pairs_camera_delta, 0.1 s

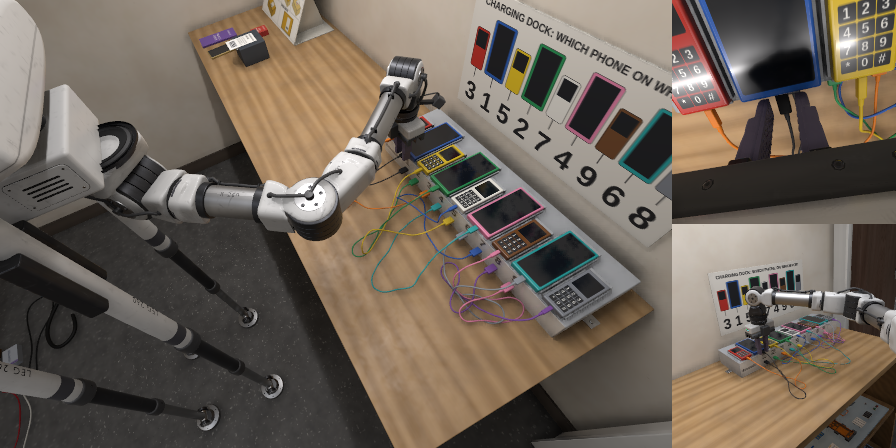R 176 -191 890, 14 55 82, 44 71 -55, 23. Base. Camera 737, -13 -55 -82

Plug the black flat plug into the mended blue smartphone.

position x=-4 y=-2 z=-6 | base forward=+0 left=+0 turn_left=+0.0
